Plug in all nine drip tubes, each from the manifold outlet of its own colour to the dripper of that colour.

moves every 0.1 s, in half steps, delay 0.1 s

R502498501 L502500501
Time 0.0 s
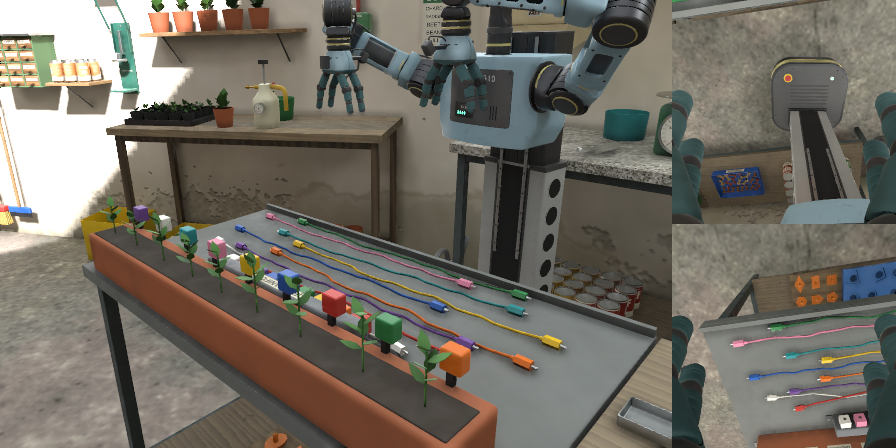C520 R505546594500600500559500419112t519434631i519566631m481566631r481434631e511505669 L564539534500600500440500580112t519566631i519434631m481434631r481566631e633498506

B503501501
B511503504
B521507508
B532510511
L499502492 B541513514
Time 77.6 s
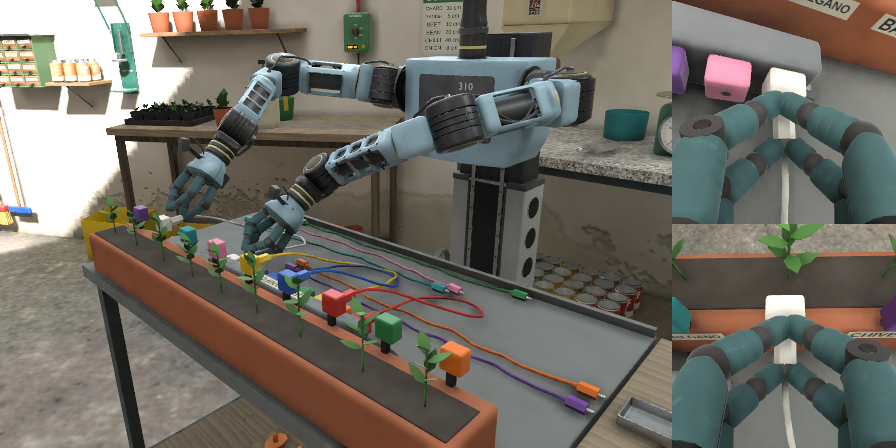C520 R419587512448568449430501572000t519498630i519507632m481509630r481493630e468528609 L456607503431562463434466567000t519502630i519494632m481493631r481509631e555543489

R480508479 L476506471
L482504480
R491502489 L489502485
R498500496 L497500491
R504498501 L506498499
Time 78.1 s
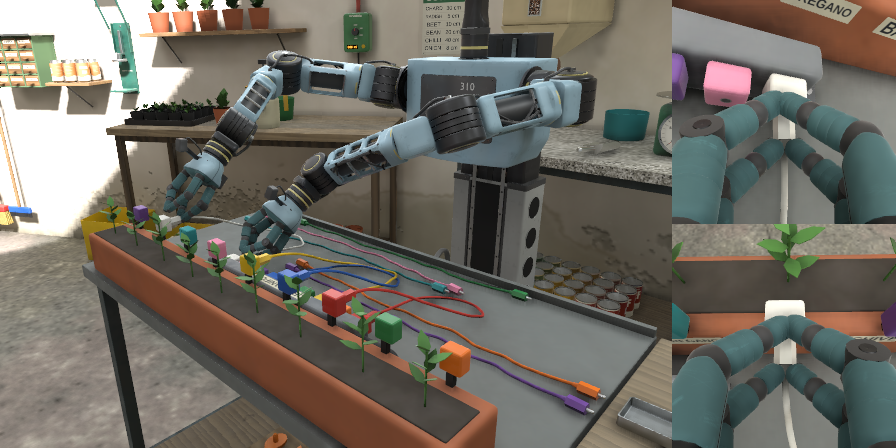C520 R418587511448568449430500572000t519498630i519507632m481509630r481493630e468527607 L455607502431562463434466567000t519502630i519494632m481492631r481509631e555544490

R510496507 L510498502
R511496505 L511498505
hold
R509496504 L508496503
hold
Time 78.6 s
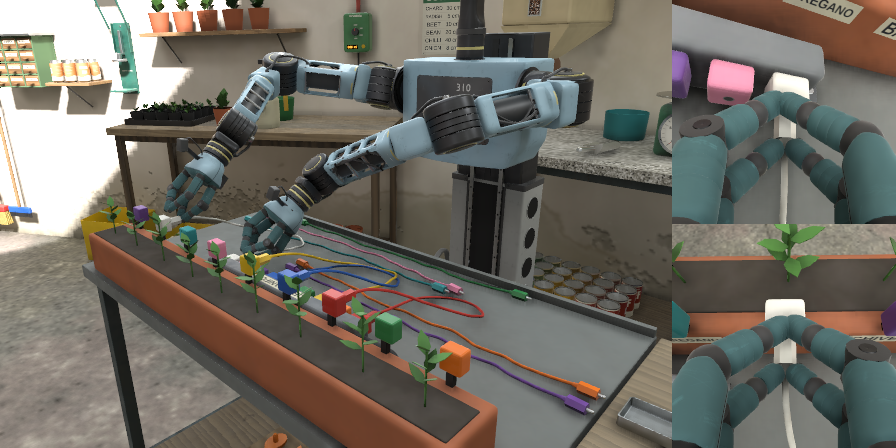C520 R419587512447568448430500572000t519498630i519507632m481509630r481493630e468527611 L456607502431561462434466567000t519502630i519494632m481493631r481509631e556543488

hold
R506496502t500530475i500455456m500458462r500542460 L504496501t500471477i500544455m500543458r500456458
R504496501t500511490i500475480m500476484r500523483 L503496500t500490491i500525480m500525482r500474481
Rt500485500i500506497m500505499r500493499 Lt500514500i500493497m500494498r500505497
R508494503t500477501i500520500m500517501r500481501 L508494503t500523502i500479500m500481500r500517500
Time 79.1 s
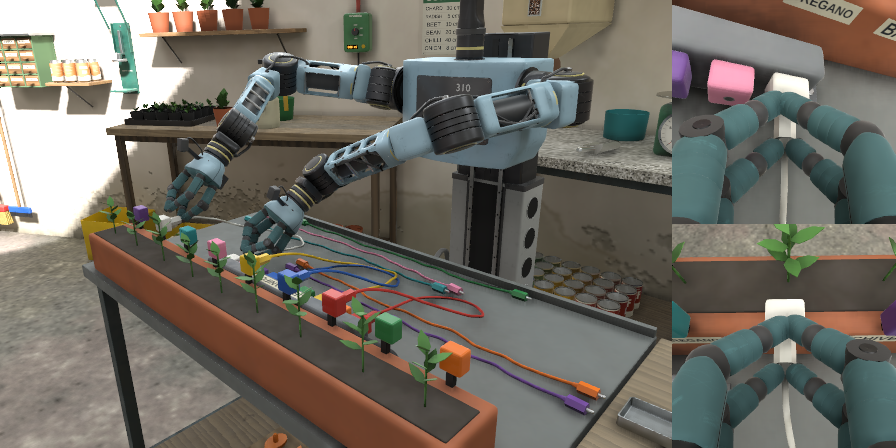C520 R419587512447567448430500572000t519496629i519506630m481509630r481492630e468527611 L456607502430561462434466567000t519505629i519495630m481492631r481509631e556543488

R520482517m500520502r500479501 L522484513m500479501r500519501
R529468528t500488501r500485501 L537470521t500512501m500484501r500515501
R535462534500504500500m500506500r500494500 L545454526500496500500m500494500r500506500
R536464532500510500500m500501500r500499500e506496523 L544442531501492498500m500499500r500501500e504456491
R537470531500522500500e505492518 L544422535501482496500m500501500
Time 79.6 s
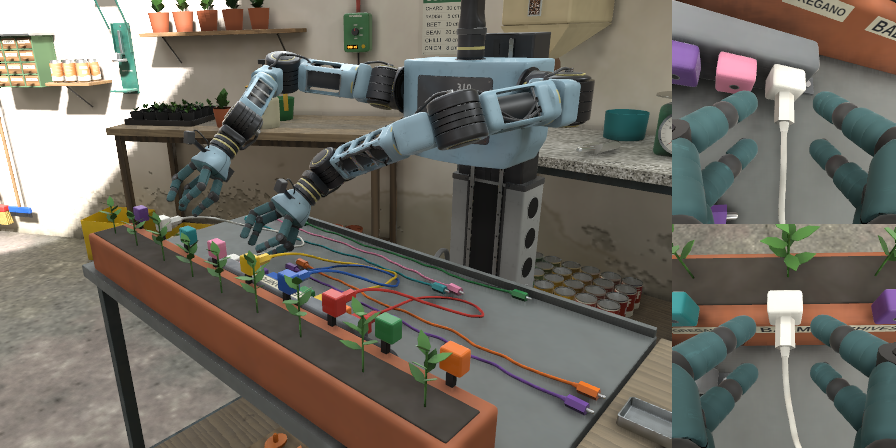C520 R423582516447567449431501572035t519474631i519526631m481527631r481473631e469526617 L462602506431561462433466566036t519526631i519474631m481473631r481527631e557538485

R539476525502530501500r500501500e502490501 L545410534500472493500
R546484518500536503500e499488484 L556414514500466490500
R553492508500538503500 L571432486500464490500
R554498499499536502500 L588456451500464490500
R552500495500532500500 L597478427499466492500
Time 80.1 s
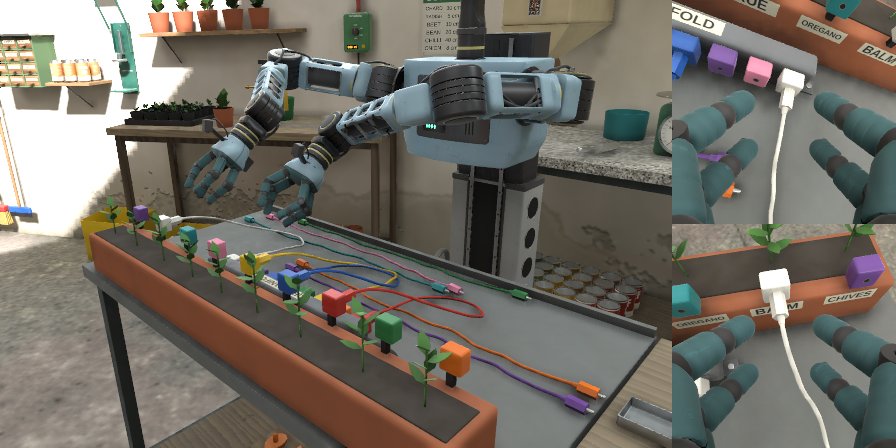C520 R430579520437567460446500584036t519474631i519526631m481527631r481474631e469524616 L471587509441564451422469554036t519526631i519474631m481474631r481526631e557529486

R552504492502530501500 L602492413499468492500
R552504492502528501500 L603498408499468492500
R553504491500528503500 L604500407500470493500
R556506490500530500500 L604502407501470491500
R557506488500530500500 L605502405501470491500
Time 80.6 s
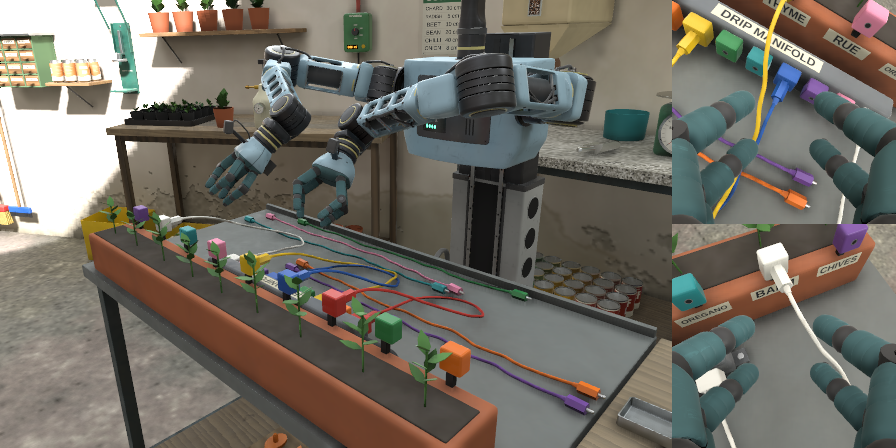C520 R442580519429566476468500595036t519474631i519526631m481527631r481474631e468522603 L493585490458567439410474533036t519526631i519474631m481474631r481526631e569524471

R558506487500530500500 L605502405500468490500
R557506488502530501500 L605502405499468492500
R556508490502530501500 L604502407499468492500
R557506488500530503500 L604502407499470492500
R557506488499530502500e520500426 L604502407499470492500
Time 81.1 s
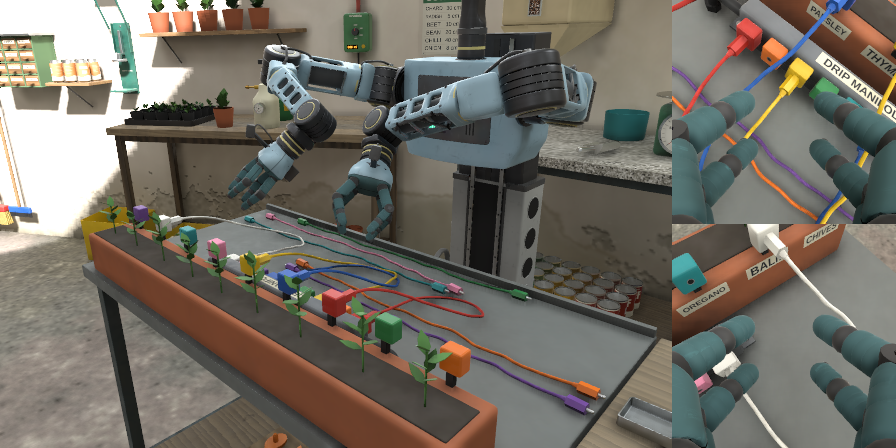C520 R453581517425566492489499599036t519474631i519526631m481527631r481474631e470522588 L514585470475569432403479514036t519526631i519474631m481474631r481526631e584523459

R557506488499530502500 L605502405500470490500
R556506490500530500500 L604502407501468491500
R556506490500530500500e528502432 L604502407501468491500e589496474
R556508490500530500500e535494429 L604502407499470492500
R556506490500530500500e541486431 L604502407499470492500
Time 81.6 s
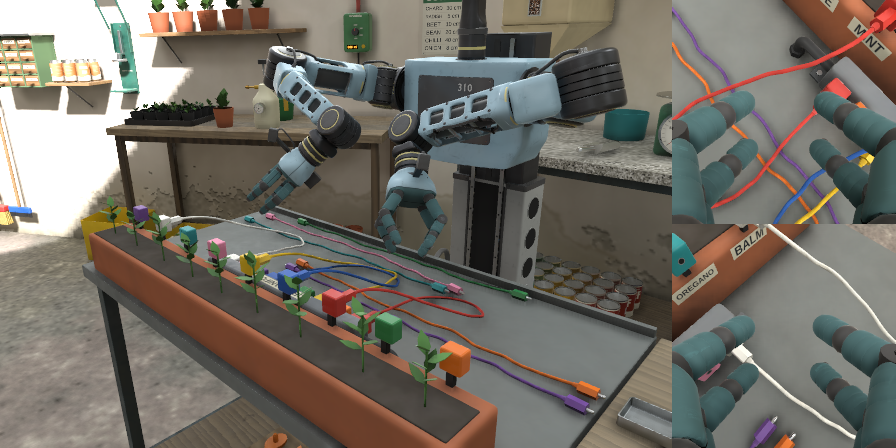C520 R463583515425566507509500600036t519474631i519526631m481527631r481474631e474522577 L534586452492570429401484495036t519526631i519474631m481474631r481526631e599523453

R556506490502530501500e544484433 L604502407499470492500
R555506492502530501500e546486437 L604502407499470492500
R555506492500528500500e548484441 L603500408499470492500
R552508492500528500500e549490444 L603500408499470492500
R550508491500528500500e551490448 L603502408499470492500
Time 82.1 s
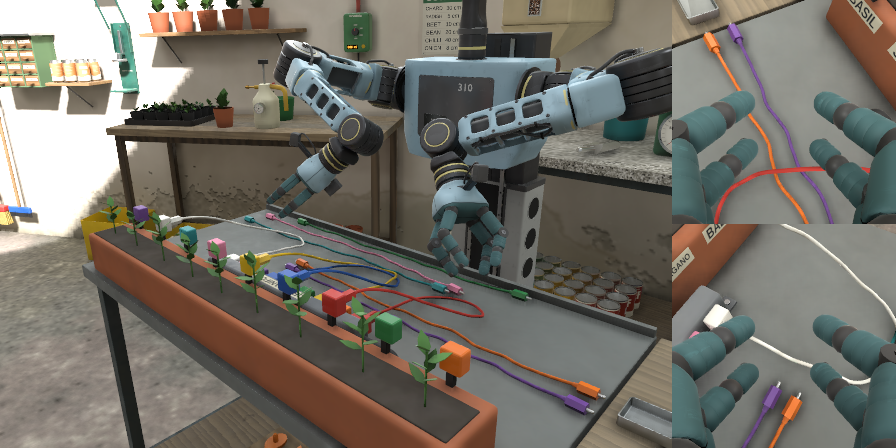C520 R475585512428565523530499595036t519474631i519526631m481527631r481474631e482519563 L555586432511569429404489475036t519526631i519474631m481474631r481526631e618524450

R546510493500528500500e549494451 L601502407500470493500
R543512491499528502500e549498454 L599506410499470492500
R540520491499530502500e545512456 L590514416499468492500
R538532490500534500500e545526456 L576530426500464490500
R527554489500540500500e540552457 L549552444500462490500
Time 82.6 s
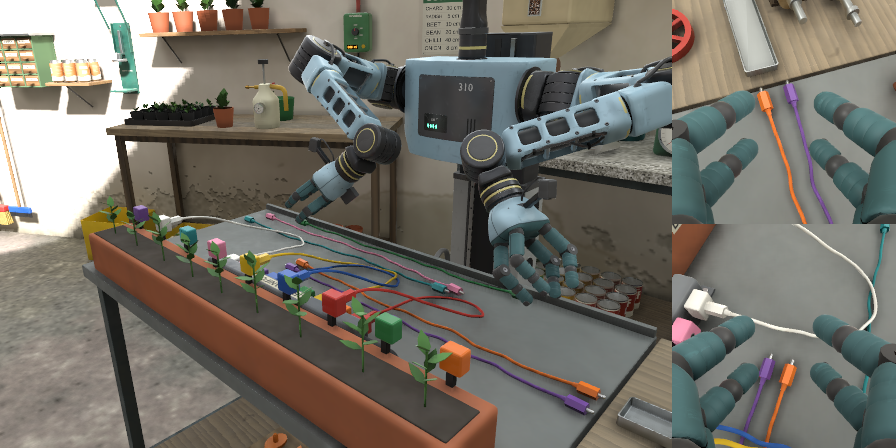C520 R485588510434564539551500586036t519474631i519526631m481527631r481474631e494519551 L578588411531568434412494453036t519526631i519474631m481474631r481526631e633527452

R515572489500544500500e540570457 L522572462498462489500
R504578491499540502500e532580464 L503576478497466491500
R497570493497532500500e526572474 L492568490499470492500
R497546498497520500500e518546485 L494544498
Re510522492
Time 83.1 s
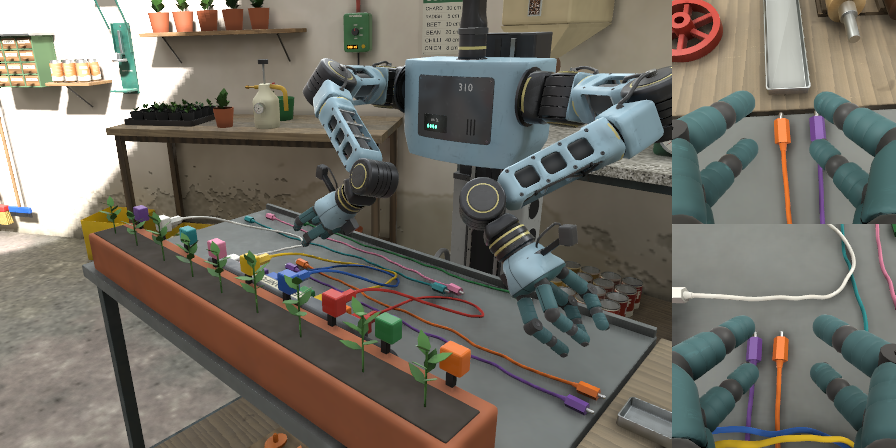C520 R488602508447564556573500568036t519474631i519526631m481527631r481474631e501533544 L582602404552565444427500432036t519526631i519474631m481474631r481526631e619532449

hold
hold
hold
hold
hold
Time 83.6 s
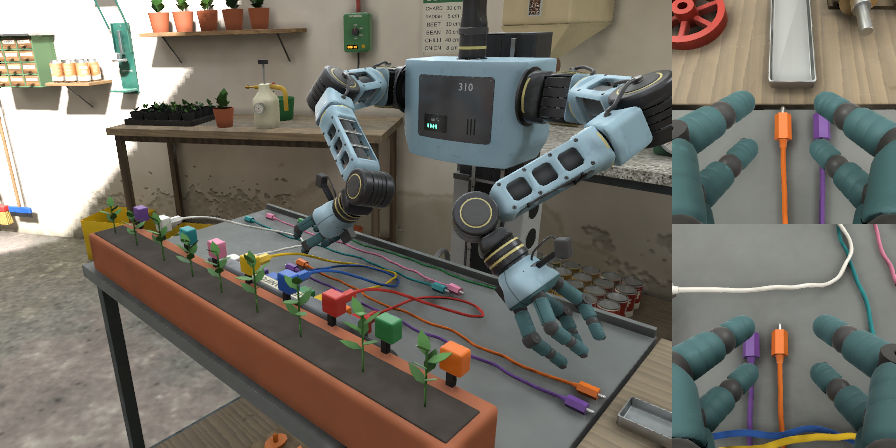C520 R488603508449564557575500567036t519474631i519526631m481527631r481474631e501533544 L582604404553565445428500431036t519526631i519474631m481474631r481526631e619532449

hold
R498500506 L499496504
hold
R497500505
L498498503
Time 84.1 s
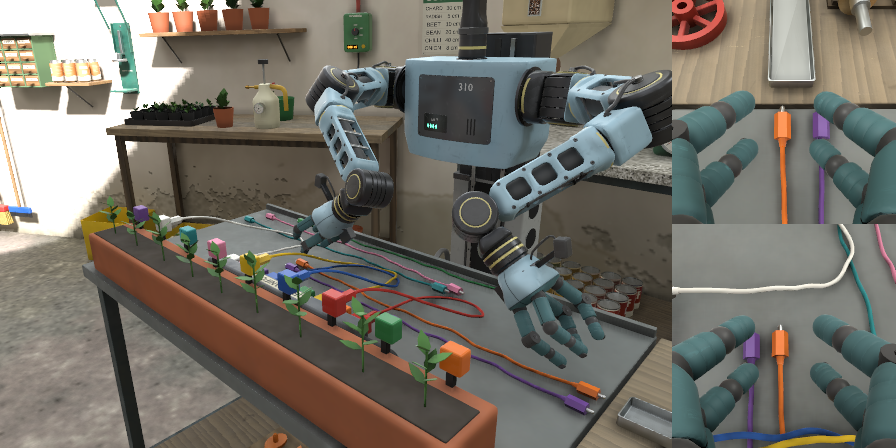C520 R487603508449564557574500567036t519474631i519526631m481527631r481474631e501533544 L581604404553565445428500431036t519526631i519474631m481474631r481526631e619532449

hold
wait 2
R494512508t500505500i500495500m500495500r500504500 L504510501500498500500t500496500i500505500m500505500r500495500
R488526514500498500500 L508524496
R481538516i500495500m500495500r500504500 L512536494498498499500t500496500i500505500r500495500
R481544516t500504500i500495500m500495500r500504500 L512542494498498499500t500496500i500505500m500504500r500495500
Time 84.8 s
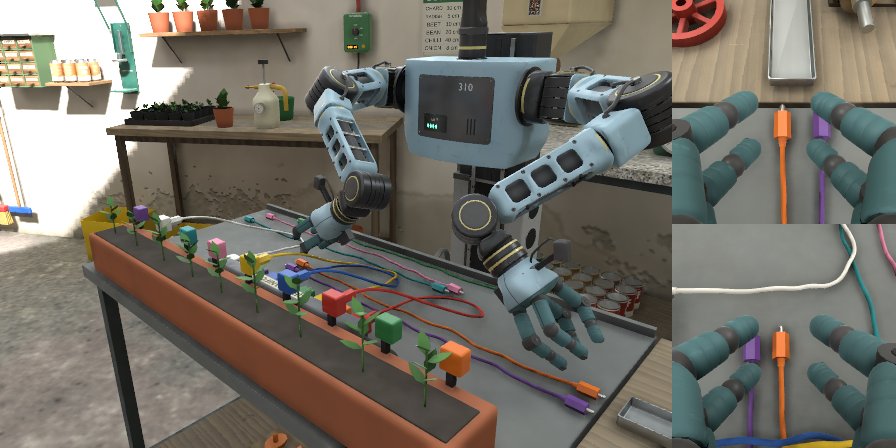C520 R486606509448564557574500567028t519478631i519522631m481523631r481477631e500535544 L582606404553565446428500430029t519523631i519478631m481477631r481523631e618534449

R485542514t500504500i500495500m500495500r500504500 L508540496t500496500i500505500m500504500r500495500
R490536510500498500500t500504500i500495500m500495500r500504500 L506534499t500496500i500505500m500504500r500495500
R495526507t500504500i500495500m500495500r500504500 L503524500t500496500i500505500m500504500r500495500
R498518503t500504500i500495500m500495500r500504500 L502516501t500496500i500505500m500504500r500495500
Rt500504500i500495500m500495500r500504500 L502508501t500496500i500505500m500504500r500495500e497512500
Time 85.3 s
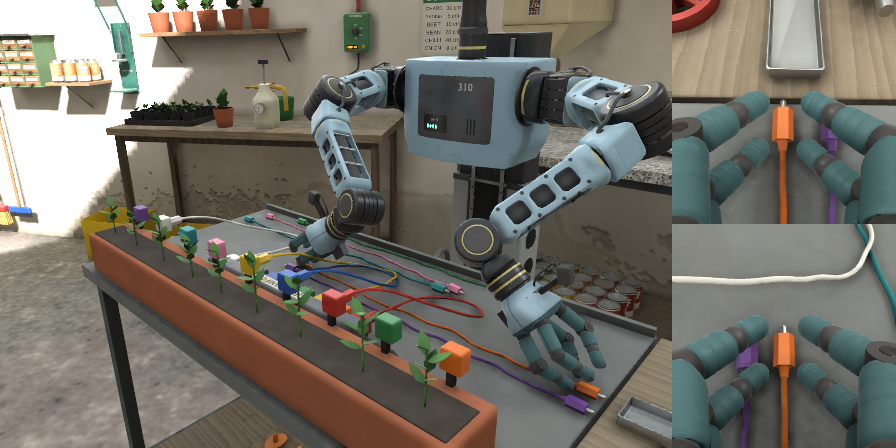C520 R484614511448564556574500568015t519484631i519515631m481516631r481482631e500539544 L583614402554564446429500430016t519517631i519484631m481483631r481516631e616537449

Rt500504500i500495500m500495500r500504500 Lt500496500i500505500m500504500r500495500e500510500
Rt500504500i500495500m500495500r500504500 Lt500496500i500505500m500504500r500495500
Rt500504500i500495500m500495500r500504500 Lt500496500i500505500m500504500r500495500
R499500504t500504500i500495500m500495500r500504500 Lt500496500i500505500m500504500r500495500
Rt500504500i500495500m500495500r500504500 Lt500496500i500505500m500504500r500495500
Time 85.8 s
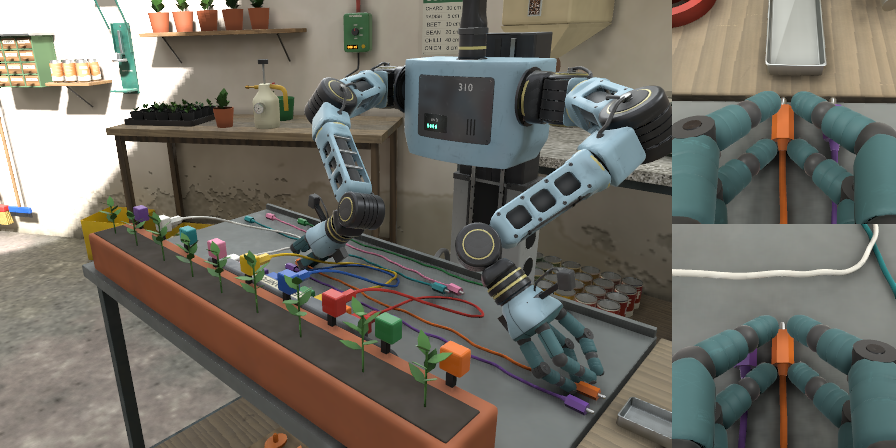C520 R484615511448564556573500568002t519490631i519508631m481509631r481488631e500540544 L583615402554564446429500430003t519511631i519492631m481488631r481509631e616538449

Rt500504500i500495500m500499500r500499500 Lt500496500i500505500m500499500r500499500
Rt500505500i500494500r500499500 Lt500496500i500505500m500499500r500500499
Rt500505500 Lt500495500i500506499r500500499
Rt500506500i500494499 Lt500494500i500505499
Rt500506497i500490495m500492497r500507498 Lt500493499
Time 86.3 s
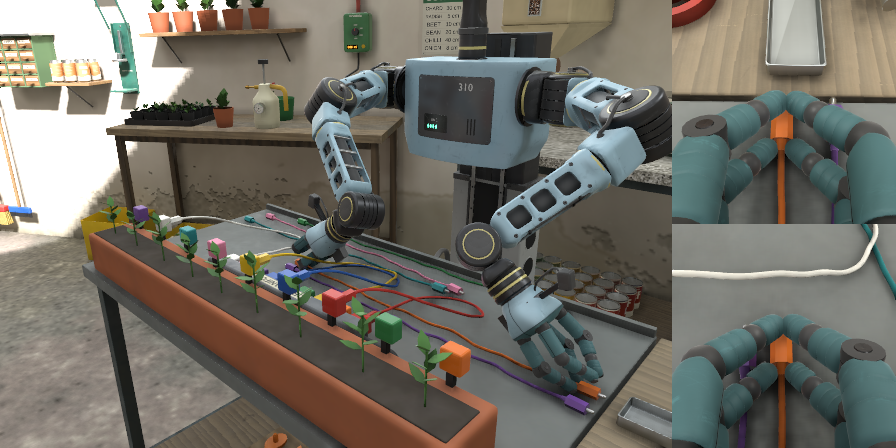C520 R484615511448564556573500568000t519493632i519506633m481508631r481487631e500540544 L584615402554564446429500430000t519507632i519495633m481488631r481509631e616538449

Rt500518489i500471482m500475486r500525487 Lt500494497i500510496m500506498r500494498
Rt500530478i500456462m500459468r500541470 Lt500492495i500513492m500511495r500489495
Rt500537469i500450445m500453451r500548454 Lt500494497i500511495m500507498r500494498
Lt500481490i500529482m500525487r500476486
Rt500534472 Lt500470479i500544462m500541469r500460468
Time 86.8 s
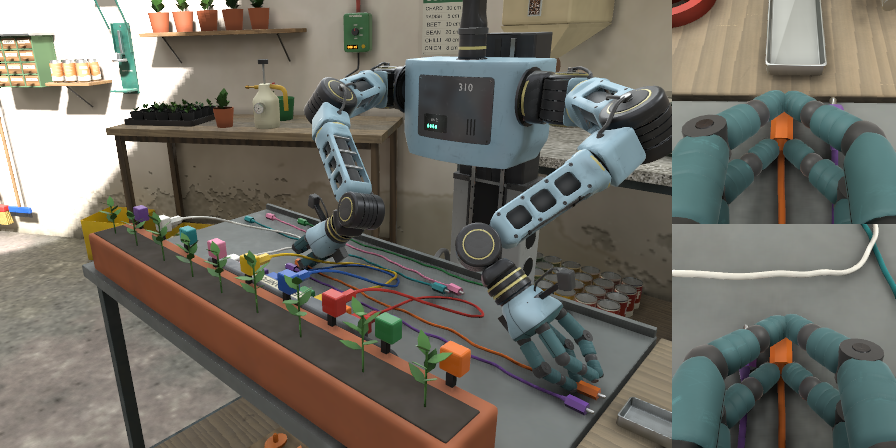C520 R484615511448564556573500568000t519497630i519505633m481506631r481489631e499540544 L584615402554564446429500430000t519506632i519495632m481489631r481507631e616538449

Rt500534472 Lt500464470i500549446m500548454r500454453
Li500549446
Lm500547454
hold
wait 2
R502478504 L501476506
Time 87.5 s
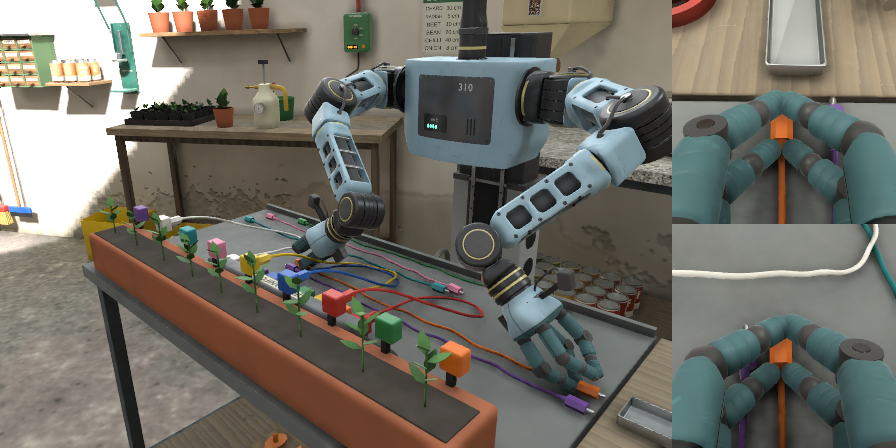C520 R484615511448564556573500568000t519497630i519505633m481506631r481490631e499540544 L583615402554564446429500430000t519503630i519495632m481490631r481507630e616538449

R505456503 L501452508
R508436506 L504434512
R515430510 L509428518
R526436526500496500500 L524436532500504500500
R542448541500492500500 L543448550500508500500
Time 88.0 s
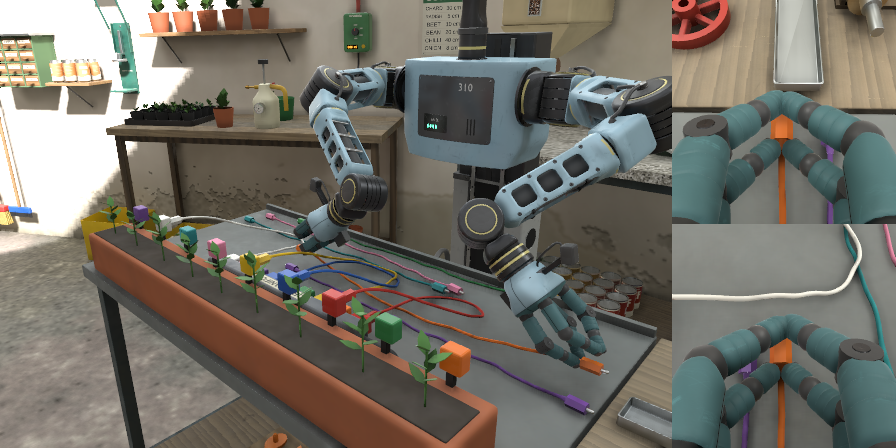C520 R486604512447564556573500568000t519497630i519505633m481506631r481490631e497531546 L585603405553565445428500430000t519503630i519495632m481490631r481507630e623533449

R560462561500486500500 L566462570498514499500
R575470574500482500500e492442519 L583472584498518499500
R583476584501480498500e504440512 L593478594501520498500
R583476587503478500500 L593480597501522498500
R580472580503476500500e514448508 L584474590501524498500t500466472
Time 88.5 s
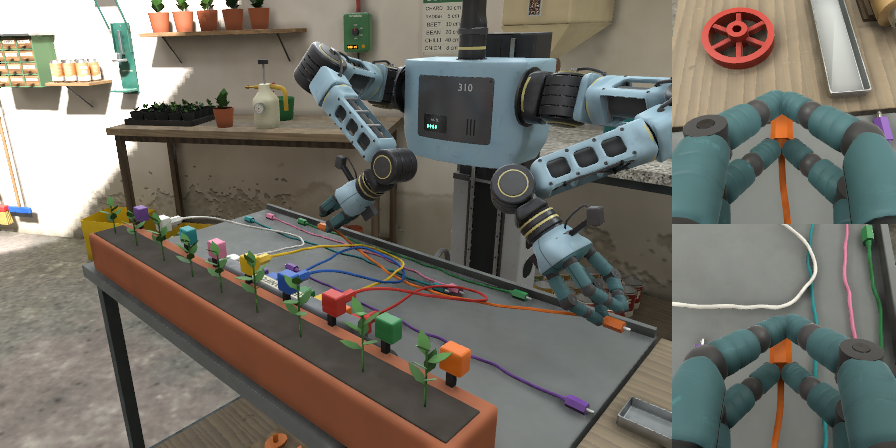C520 R500597526440565548563501578000t519497630i519505633m481506631r481490631e495519550 L601597421546565439420500440000t519503630i519495632m481490631r481507630e647535456

R567464564503472500500e528440505 L565464575501528498500
R534450524501464498500e526436511 L525446534501534498500e586528565
R499436480501458498500e519438518 L483432493501542498500
R473428445501454498500 L455424464500546497500
R461428427501454498500 L442424454498548499500
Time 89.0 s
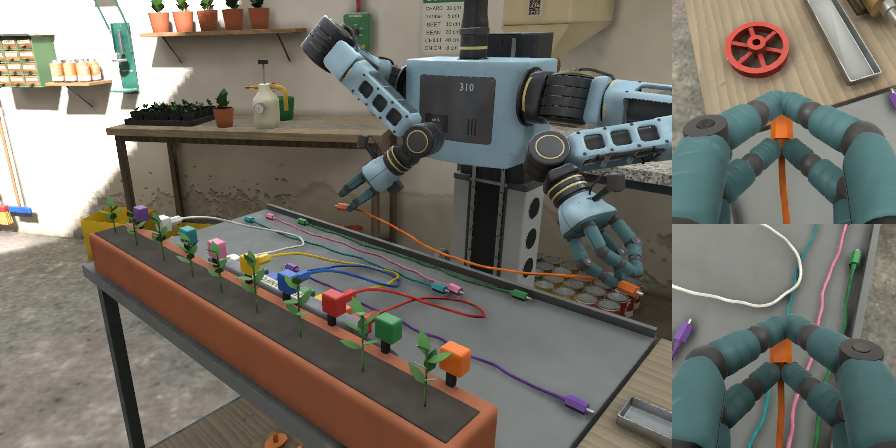C520 R506586528430565531541500591000t519497630i519505633m481506631r481490631e499506553 L605586426528565430407501463000t519503630i519495632m481490631r481507630e664540468

R470438421500452500500 L437436454498548499500
R483452420499452502500 L433448456500548500500
R503472415499452502500 L429466458500548500500
R518490411499452502500 L427480459500548500500
R531506407500450500500 L424492462499548502500
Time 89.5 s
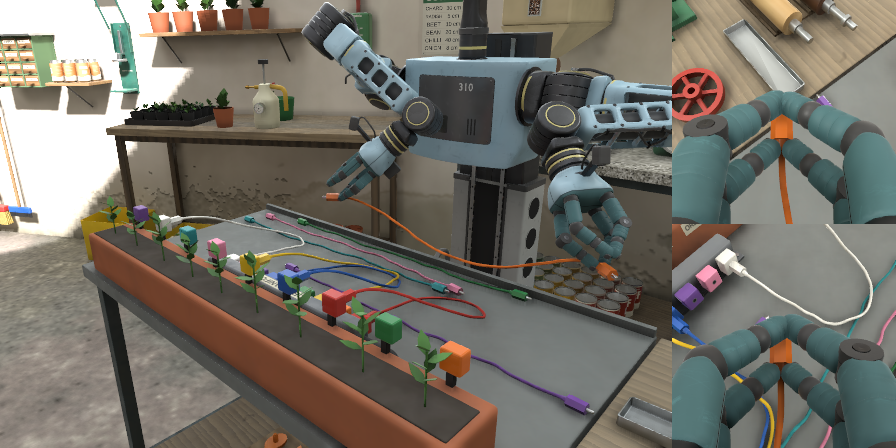C520 R503578512424565509511499599000t519497630i519505633m481506631r481490631e500502556 L591577417506566425400501493000t519503630i519495632m481490631r481507630e664539467

R541514407500450500500e526522469 L423502463499548502500
R545520407498450499500e525528468 L422506465500550503500
R548522407498450499500e525530468 L421508467502550501500
R547522404498448499500 L419508466502550501500
R547524404498448499500 L421508467500548500500
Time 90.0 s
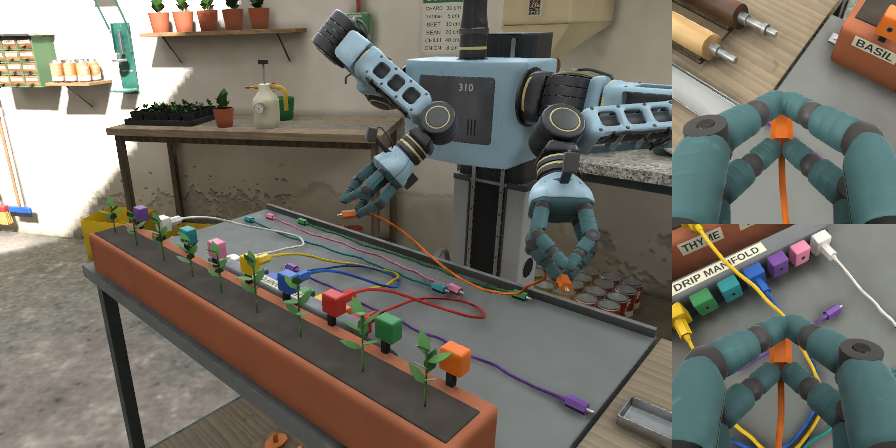C520 R512581489427565480473499596000t519497630i519505633m481506631r481489631e506507548 L573578409478566429405501530000t519503630i519495632m481490631r481507630e660537464

R546526406498448499500 L422510465499548502500
R543532410497450498500e506546477 L425510465500548503500
R536546420497452498500e493560478 L428516464502546501500
R525564432497454498500e479578481 L433518463502544501500
R511582449498462499500e476584486 L444522466500538500500
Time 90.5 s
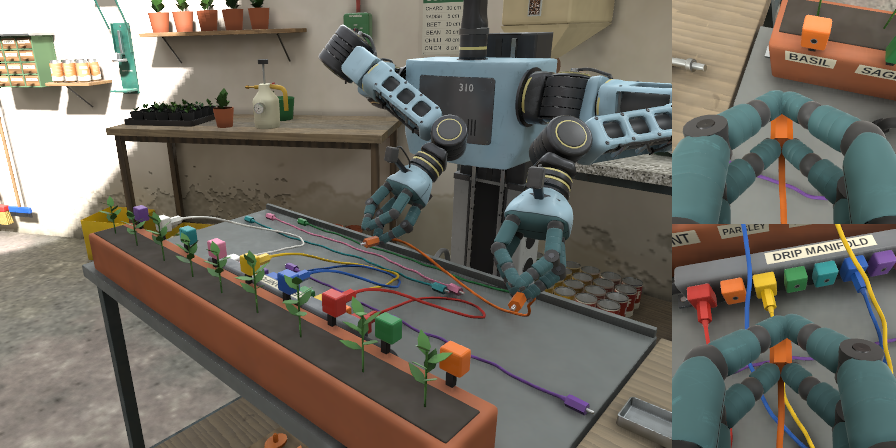C520 R520589470438565457442499582000t519497630i519505633m481506631r481489631e508516543 L557580401456567440420501560000t519503630i519495632m481490631r481507630e653535459

R498592464498468499500e472590491 L456524469499530502500
R485584463498478499500e480584493 L466524472499520502500
R475566456e493572493 L473524476500512500500
R472546449e505554493 L478520480500506500500
R473532452e511548491 L481516485
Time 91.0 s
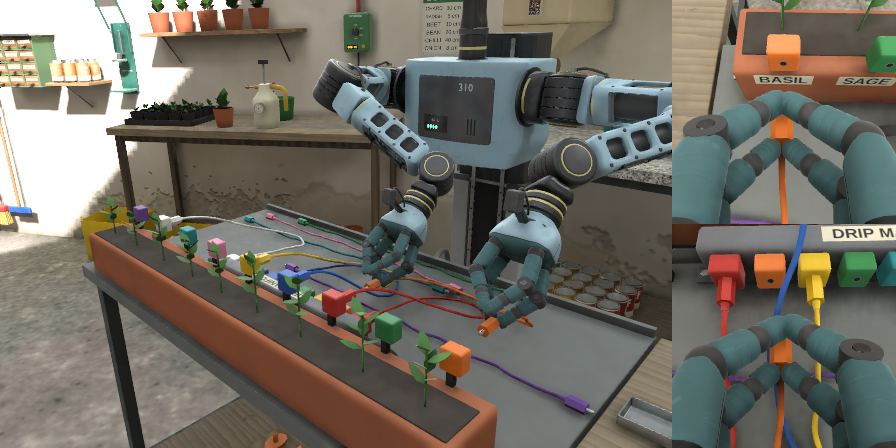C520 R516604460445565448431499572000t519497630i519505633m481506631r481489631e505532542 L548585395447567447430501571000t519503630i519495632m481490631r481507630e646535455

R483520469498498499500e505536496 L490510490
hold
R497502498
hold
hold
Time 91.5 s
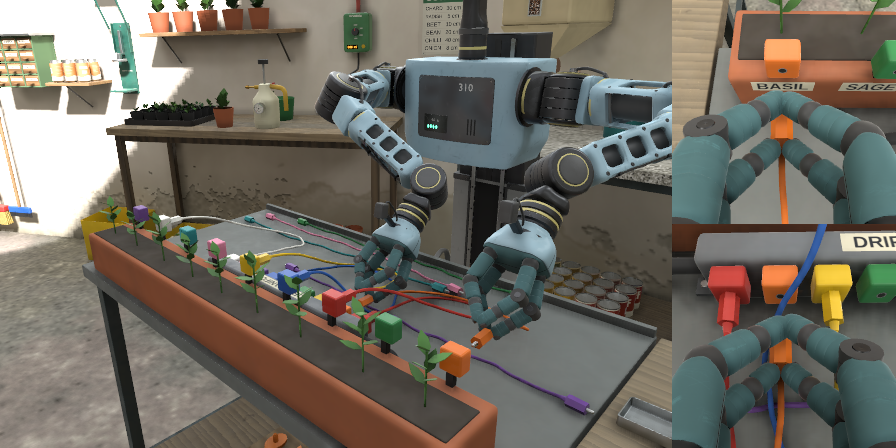C520 R514606455446565447430500572000t519497630i519505633m481506631r481489631e505536541 L547587393447567448430500571000t519503630i519495632m481490631r481507630e644535455

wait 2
R495500497 L493498495
R488500489 L485498487502502501500
R483500483 L478498482
R479500481 L478498482
R481500482 L480498483
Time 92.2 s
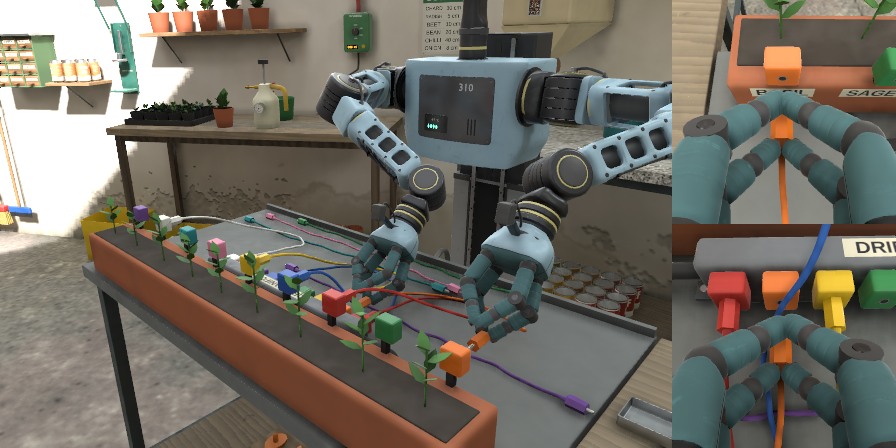C520 R512607453446565447430500572000t519497630i519505633m481506631r481489631e506537541 L545587391447567449430499572000t519503630i519495632m481490631r481507630e641535453

R481500485 L483498486
R481500485 L481500485e470492491
R481502485 L481502485
R480502483 L480502483
R476504478e506520499 L478504480
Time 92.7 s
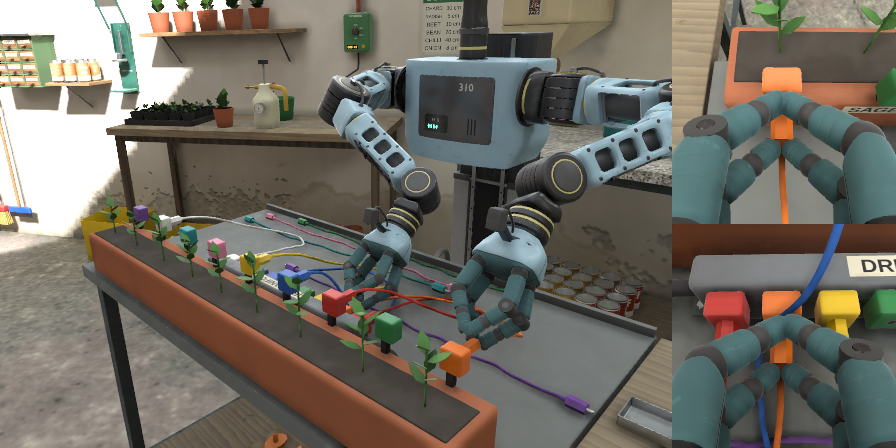C520 R509607450446566447430500572000t519497630i519505633m481506631r481490631e507539541 L542587388447567449430499572000t519503630i519495632m481490631r481507630e636533452

R474506477e504526498 L474506477
R471506475e503526500 L473506476
L476508478
Rm500454452 L481506482
R486504488 L486502488
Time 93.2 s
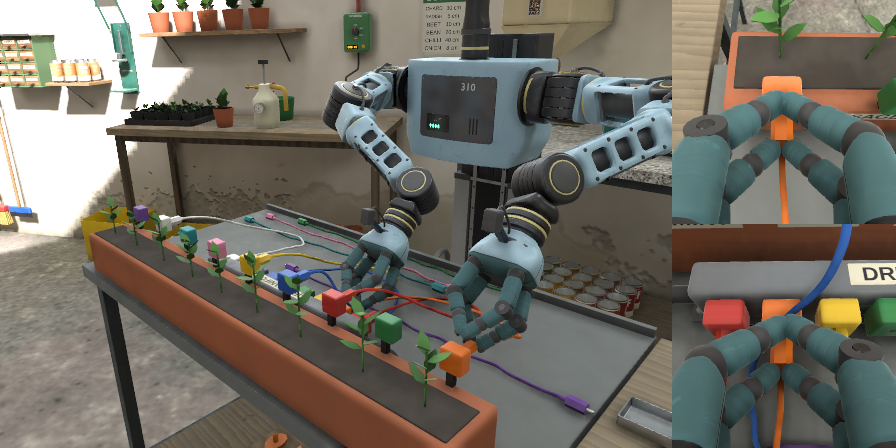C520 R508607449446566448430500572000t519497630i519505633m481506631r481490631e507542541 L541587387447568449430500572000t519503630i519495632m481490631r481507630e632533451

R493502495 L493500495
R500500503 L500498503
R506498509 L504496508
R506498509 L504496508
hold
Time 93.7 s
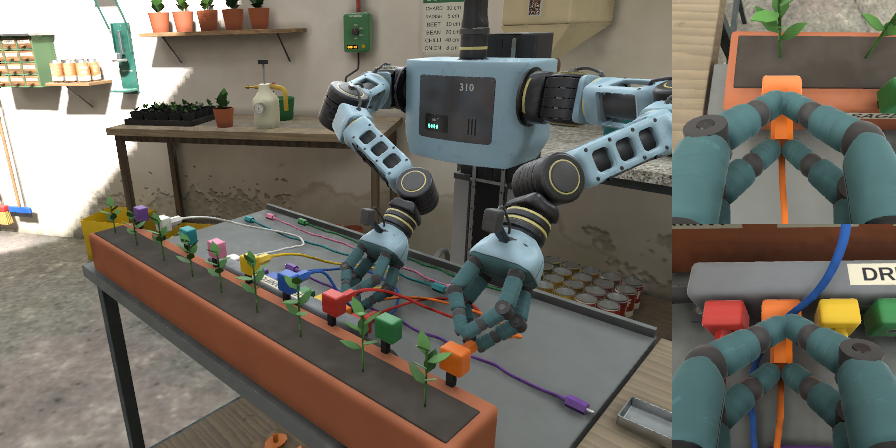C520 R508607449446566447430500572000t519497630i519505633m481506631r481490631e505541541 L541587387447568449430500572000t519503630i519495632m481490631r481507630e636533452

hold
hold
hold
hold
L503496507
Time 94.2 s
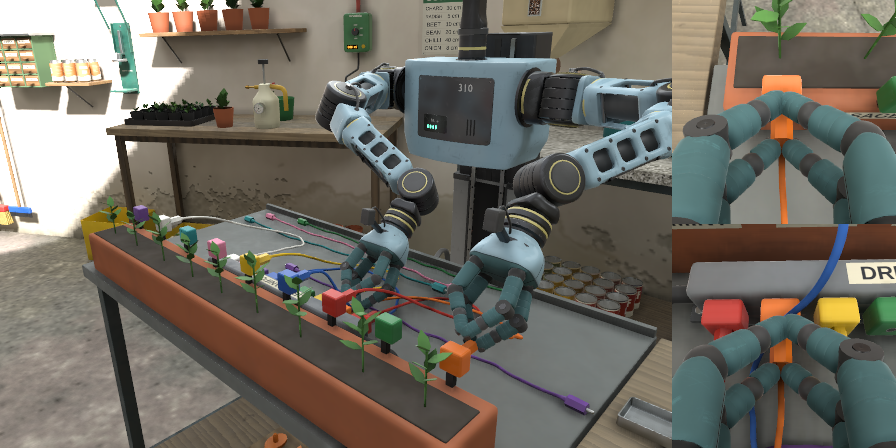C520 R508607449446565447430500572000t519497630i519505633m481506631r481490631e505540541 L541587387447567449430500572000t519503630i519495632m481490631r481507630e636534452

L505496511
hold
hold
hold
R504498505t500533473i500451446m500455453r500547455 L503496507t500467473i500548448m500546456r500455455
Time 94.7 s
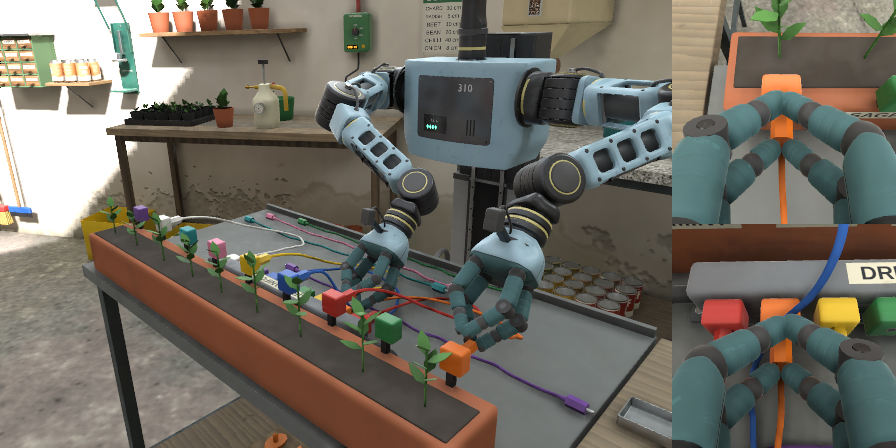C520 R508607449446565447430500572000t519497630i519505633m481506631r481490631e505540541 L541587387446567448430500572000t519503630i519495632m481490631r481507630e637534452

R502498504t500521485i500463468m500466473r500536473 L501496506t500479484i500537468m500535473r500466473
Rt500496497i500493491m500496494r500508494 Lt500504497i500506492m500507494r500496494
R505496506t500479501i500519498m500518500r500486500 L504494508t500521501i500481499m500485500r500518500
R516482519t500479501i500524499m500522500r500483500 L515482520t500520502i500478501m500482501r500521501
R528466529t500484502i500526501m500522501r500482501 L527468531i500480502m500482502r500521502
R534452536500504500500i500512501m500510501r500491501 L534462536500496500500m500491501r500509501
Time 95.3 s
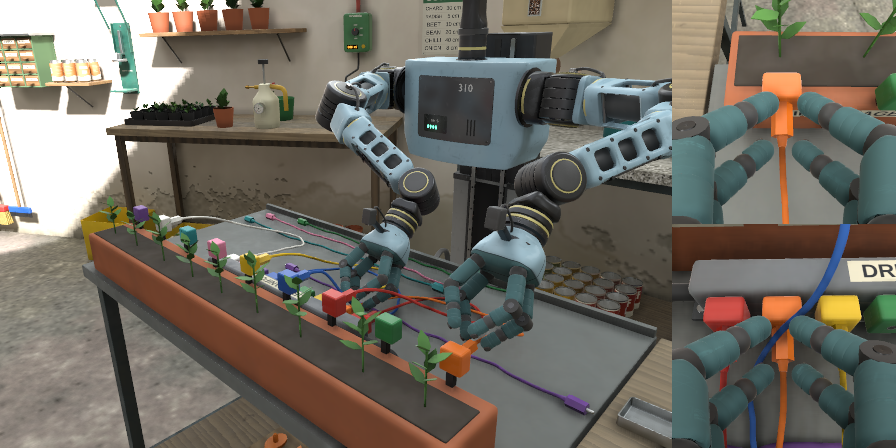C520 R510605451446565447430500572027t519477631i519521630m481522630r481478630e504539542 L543586389446567448430500572026t519523631i519481631m481478631r481522630e640533453

R534442538500508500500i500503500m500502500r500498500 L534462536500490500500t500502500m500498500
R535426541500520500500i500498500 L533470533500482500500r500499500
R531414543502530501500i500498500r500501500 L532478532498474499500
R518420547502536501500m500499500 L535486527498466499500
R505438549502540501500 L536494522498460499500
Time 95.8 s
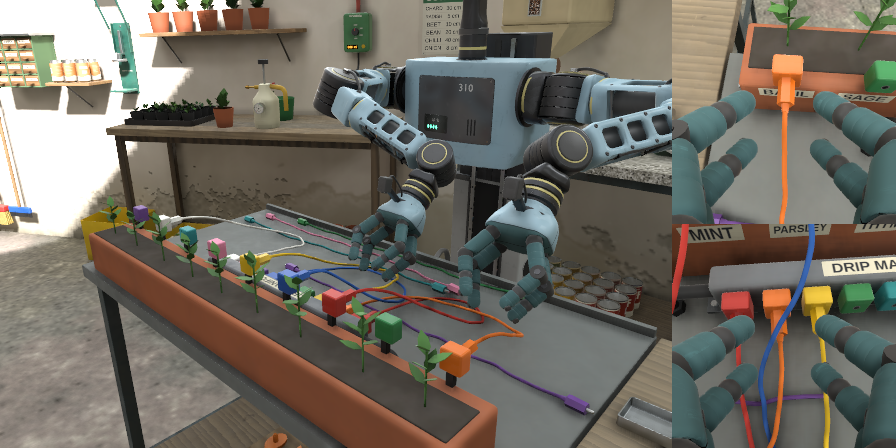C520 R517592458440565453439500579037t519474631i519527631m481527631r481473631e505531542 L550579395452567443423500564036t519526631i519474631m481473631r481527631e647534456

R484460555500542500500 L536500518500458500500
R469474559500546500500 L531504515498460499500
R457486562500550500500 L530506513498464499500
R451496563502550501500 L530506513497466500500
R448500564502552501500 L532508513497464500500
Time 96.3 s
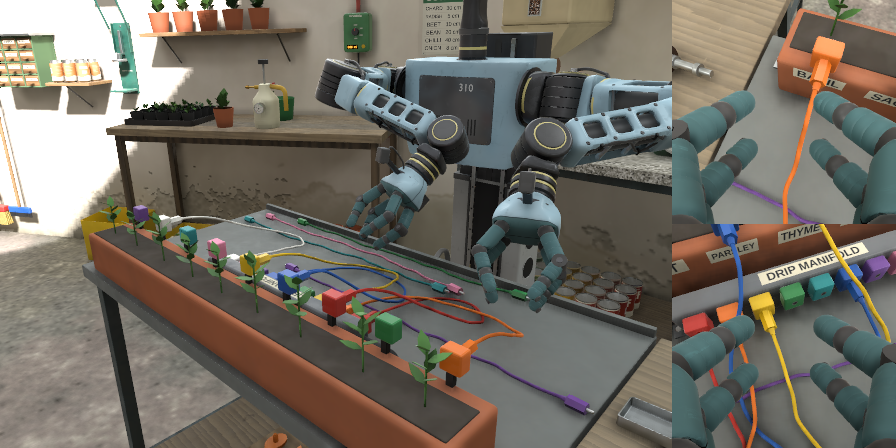C520 R512585470429565474466500594036t519474631i519527631m481526631r481474631e504529542 L557580398470566431408500540036t519526631i519474631m481473631r481526631e647534456

R447502565502550501500 L534508511498462499500
R447502565502552501500e488496506 L534510511498460499500e479492492
R444502566502550501500e494478505 L534510511500460500500
R444502563500550503500e497466508 L535510512500460500500
R444502563500552500500e493470510 L536512511500460500500
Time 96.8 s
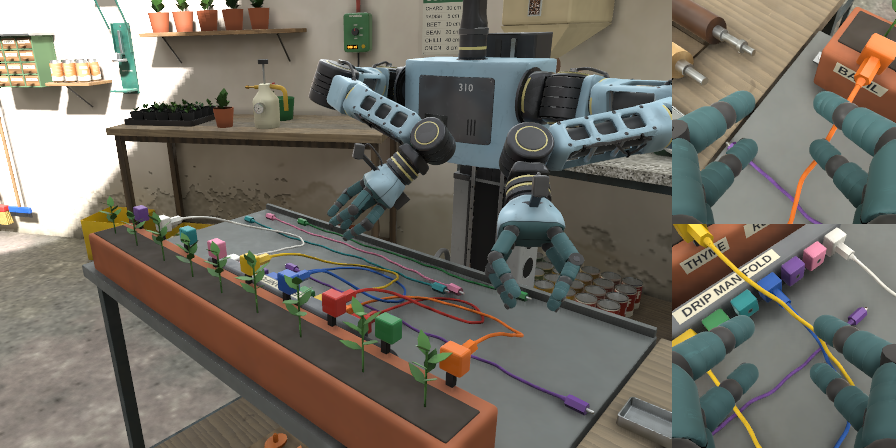C520 R501585484424565501500499600036t519474631i519527631m481526631r481474631e501526544 L565582399490566425401500514036t519526631i519474631m481473631r481526631e644534455

R445502564500552500500e490476510 L535512510498460499500
R445504564500552500500e490480510 L530514509498462499500
R445508562502550501500e490486510 L528516509498464499500
R447512558502550501500e493492507 L526518508498466499500
R454520548500546500500e493504503 L524524507498464499500
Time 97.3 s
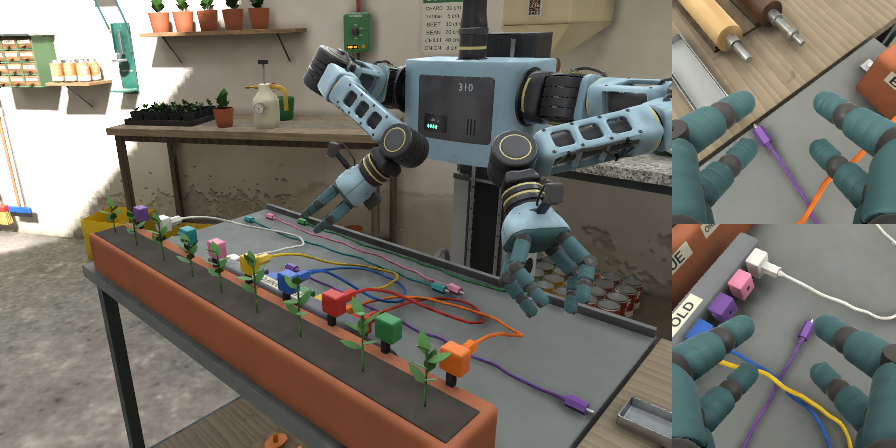C520 R491586496428565525532500595036t519474631i519527631m481526631r481474631e499522546 L571585401509565425401500489036t519526631i519474631m481473631r481526631e641533453

R462530537500544500500 L524532504498460499500
R470550523500542500500 L518554503500458500500
R476568513500542500500 L508570499500458500500
R483574503500536500500 L501576496500464500500
R488566499499530502500 L496566495498472499500
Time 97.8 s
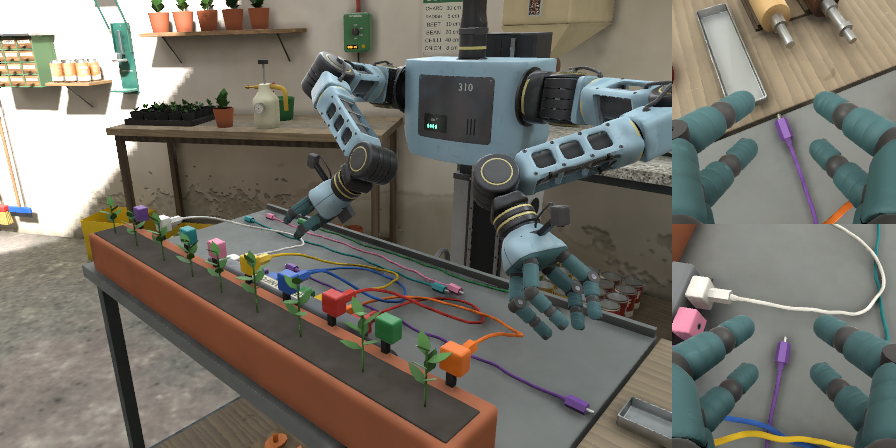C520 R483596503441564549563499577036t519474631i519527631m481526631r481474631e500531544 L576596401532565431409500459036t519526631i519474631m481473631r481526631e629536450

R494544501499518502500 L497544500
L498520503499492502500
hold
hold
L500498503500500500500
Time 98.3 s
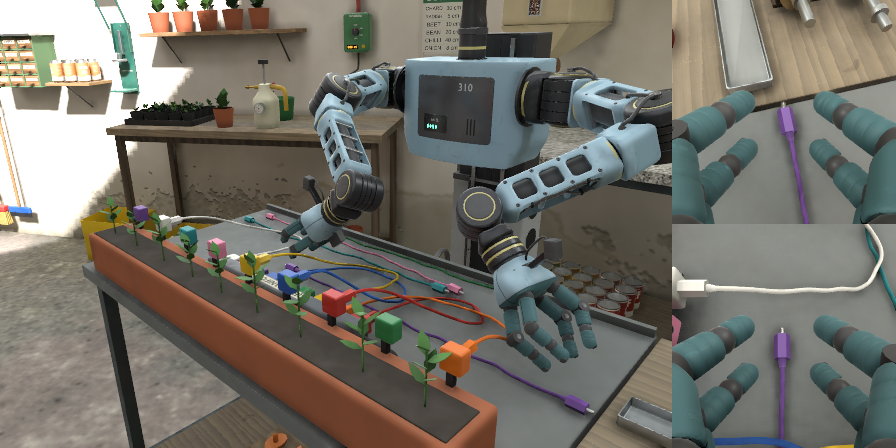C520 R482603503446564555571500570036t519474631i519527631m481526631r481474631e502537543 L576603400539564434414500450036t519526631i519474631m481473631r481526631e624539450

hold
hold
R500498503 L499498502
L498498499
L497498498
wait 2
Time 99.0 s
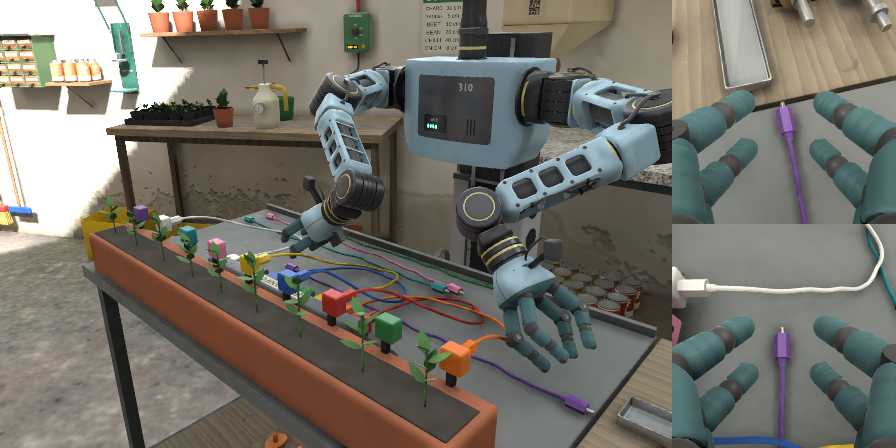C520 R482603503446564555571500570036t519474631i519527631m481526631r481474631e502537543 L575603400539564434414500450036t519526631i519474631m481473631r481526631e624539449

L500498503
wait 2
R494512508t500505500i500496500m500496500r500504500 L503512495500490500500t500495500i500505500m500505500r500495500
R489528512 L504526488500480500500
R484540516500498500500t500505500i500496500m500496500r500504500 L504538483500474500500t500495500i500505500m500505500
R482546515t500505500i500496500m500496500r500504500 L503544482500472500500t500495500i500505500m500505500r500496500
